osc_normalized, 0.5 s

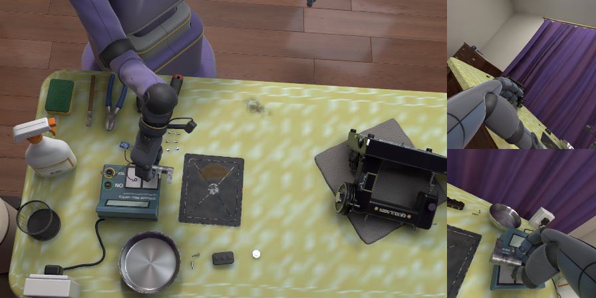R 546 -394 109, 8 0 -100, 30 -95 2, 13, tips 17 25 105, 26 54 106, 7 54 106. L 439 206 163, 26 -96 -4, -94 -25 -22, 83, tips 17 11 104, 26 -92 107, 7 -92 107. Camera 884 -592 1302, -20 28 -94, 68 73 7

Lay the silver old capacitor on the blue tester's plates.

[-0.175, -0.197, -0.051, -0.008, 0.005, -0.112, 0.99, 0.008, 0.006, 0.005, 0.000, 0.000, 0.000, 0.000, 0.000, 0.000, 0.000, 0.000, 0.000, 0.000, 0.000, 0.000, -1.00, 0.000, 0.000, 0.000, 0.000, 0.000, 0.000, 0.000, 0.000, 0.000]
